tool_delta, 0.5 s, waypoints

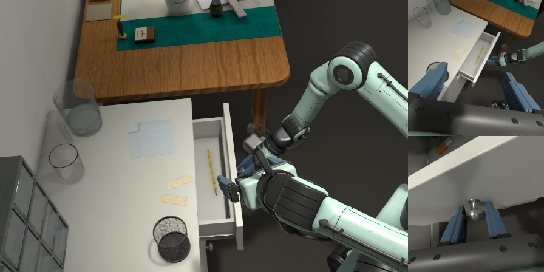R 32 1231 777, -70 67 -25, -5 30 95, 34. L 30 769 483, -31 68 67, 92 4 38, 94. Camera 1272, -6 80 60, 100 7 0

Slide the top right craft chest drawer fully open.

R381502379501499500466 L500500500500500500500
